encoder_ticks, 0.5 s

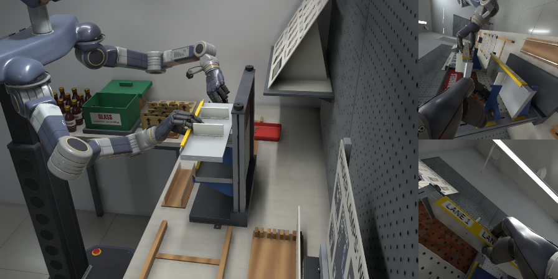R joints 41 74 -121 105 -57 -85 116, 576 -116 303, 98 1 -20, 19 7 98, 2, tips 15 37 124, 20 55 125, 4 54 125, -12 52 121, -27 57 108. L joints 45 71 -65 77 95 -64 -86, 619 155 250, 59 -11 -80, 10 99 -6, 11, tips 15 -33 124, 24 -59 125, 7 -60 125, -10 -42 57, -22 -41 51. Torso joints 682. Base. Camera 835 -1239 912, -17 85 -50, 98 18 -4
2511,2891,666,3238,1399,1083,3371,2,15,37,124,20,55,125,4,54,125,-12,52,121,-27,57,108,2558,2857,1303,2926,3131,1315,1072,11,15,-33,124,24,-59,125,7,-60,125,-10,-42,57,-22,-41,51,682,0,0,2048

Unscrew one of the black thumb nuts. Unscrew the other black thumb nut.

2511,2891,666,3239,1396,1081,3371,0,19,82,96,19,32,113,4,43,120,-11,49,120,-27,55,108,2564,2863,1308,2939,3132,1308,1085,23,15,-27,124,24,-65,125,6,-65,125,-10,-41,64,-21,-39,59,682,0,0,2048
